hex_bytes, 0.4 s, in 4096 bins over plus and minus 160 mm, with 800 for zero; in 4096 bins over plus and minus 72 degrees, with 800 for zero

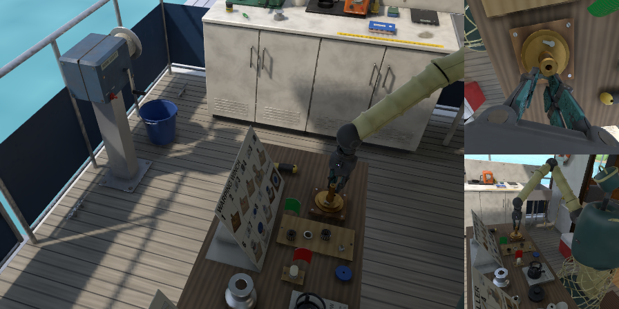R 390 1054 982, 0 100 0, -74 0 68, 21. Camera 1960, 0 68 74, 100 0 0

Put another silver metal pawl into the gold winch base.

80580987D8097FB7D4FFF
